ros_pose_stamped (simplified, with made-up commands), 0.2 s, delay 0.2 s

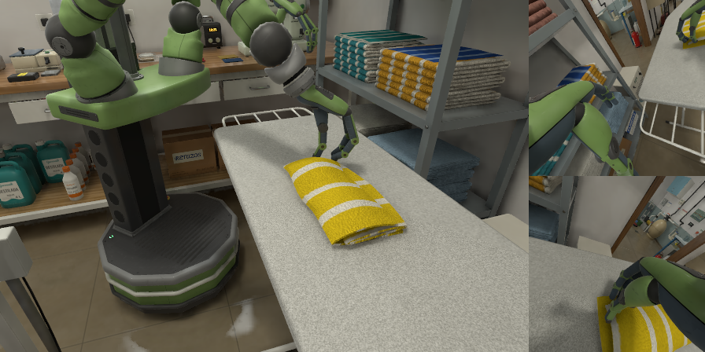R 794 -207 914, 3 1 -100, 95 30 3, 23, tips 15 21 147, 23 58 143, 6 59 143. L 515 198 1053, 0 0 -100, -100 0 0, 118, tips 15 27 141, 23 -110 144, 6 -110 144. Camera 996 -827 1236, -43 75 -51, 87 48 -3
right_pose: {position: {x: 0.7940, y: -0.2072, z: 0.9141}, orientation: {x: 0.593, y: 0.805, z: 0.012, w: 0.009}}
right_gripper: {position: 0.0226}
right_thumb: {thumb_x: 0.0153, thumb_y: 0.0211, thumb_z: 0.1466}
right_index: {index_x: 0.0230, index_y: 0.0582, index_z: 0.1430}
right_middle: {middle_x: 0.0059, middle_y: 0.0591, middle_z: 0.1435}
left_pose: {position: {x: 0.5152, y: 0.1978, z: 1.0532}, orientation: {x: 0.707, y: -0.707, z: -0.001, w: 0.000}}
left_gripper: {position: 0.1181}
left_thumb: {thumb_x: 0.0151, thumb_y: 0.0275, thumb_z: 0.1409}
left_index: {index_x: 0.0231, index_y: -0.1102, index_z: 0.1438}
left_middle: {middle_x: 0.0061, middle_y: -0.1103, middle_z: 0.1437}

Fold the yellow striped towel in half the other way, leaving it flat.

right_pose: {position: {x: 0.7877, y: -0.2129, z: 0.9553}, orientation: {x: 0.593, y: 0.805, z: 0.014, w: 0.010}}
right_gripper: {position: 0.0318}
right_thumb: {thumb_x: 0.0152, thumb_y: 0.0175, thumb_z: 0.1466}
right_index: {index_x: 0.0230, index_y: 0.0646, index_z: 0.1438}
right_middle: {middle_x: 0.0059, middle_y: 0.0642, middle_z: 0.1434}
left_pose: {position: {x: 0.5152, y: 0.1978, z: 1.0533}, orientation: {x: 0.707, y: -0.707, z: -0.001, w: 0.000}}
